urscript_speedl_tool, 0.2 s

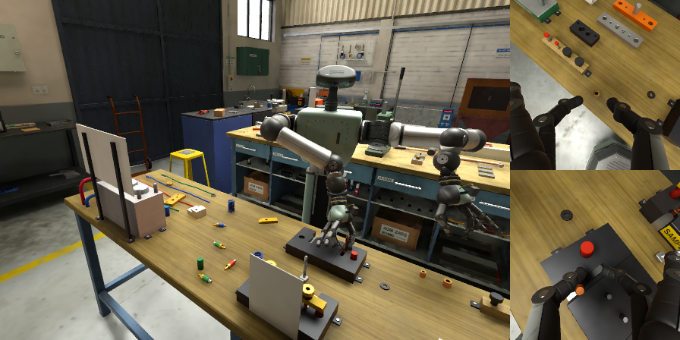R 338 587 799, 6 79 -61, -92 -19 -34, 23, tips 0 -22 145, 23 99 132, 0 18 146, -23 99 132. L 660 465 721, -1 82 -57, -100 0 2, 35, tips 0 27 145, 23 -102 129, 0 -26 146, -23 -102 129. Base. Camera 655, 1 35 94, 100 -2 0

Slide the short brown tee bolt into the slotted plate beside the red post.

speedl(in_tool([-0.028, -0.033, -0.021, 0.33, 0.04, -0.19]), a=5) # right
rq_move(197) # right
set_thumb([0.000, 0.000, 0.000]) # right
set_index([0.000, 0.008, -0.006]) # right
set_middle([0.000, 0.000, 0.000]) # right
set_ring([0.000, 0.008, -0.006]) # right
speedl(in_tool([0.000, 0.000, 0.000, 0.00, 0.00, 0.00]), a=5) # left
rq_move(183) # left
set_thumb([0.000, 0.000, 0.000]) # left
set_index([0.000, 0.000, 0.000]) # left
set_middle([0.000, 0.000, 0.000]) # left
set_ring([0.000, 0.000, 0.000]) # left
set_base([0.000, 0.000, 0.00])
